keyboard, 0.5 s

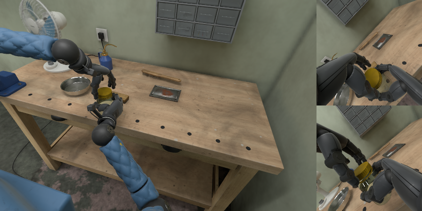R -211 454 561, -66 23 72, 74 0 68, 59, tips 16 10 123, 27 85 125, 6 86 124, -16 88 121. L -203 396 557, -3 100 2, -46 0 -89, 75, tips 17 -1 124, 28 -92 125, 6 -93 125, -13 -40 66. Camera 544, 3 64 77, 100 -5 0

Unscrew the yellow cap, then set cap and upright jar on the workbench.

R> x15 L> k1 e38 x19 thumb 1 -15 0 index -1 7 0 middle 0 9 -1 ring 0 0 -2
